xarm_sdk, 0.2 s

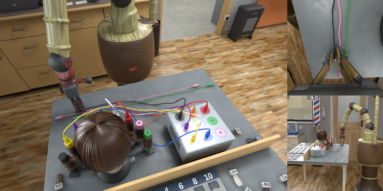R 451 -314 22, 1 -2 -100, 100 5 1, 12. Base. Camera 1037 -116 674, -66 14 -74, 23 97 -2
arm.set_servo_cartesian([450.7, -313.6, 22.0, 179.7, 1.3, 92.9])
arm.set_gripper_position(79)
base.move(0.0, 0.0, 0.0)

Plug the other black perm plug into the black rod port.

arm.set_servo_cartesian([450.5, -313.8, 28.6, 179.8, 1.2, 92.6])
arm.set_gripper_position(0)
base.move(-0.1, 0.0, 0.0)
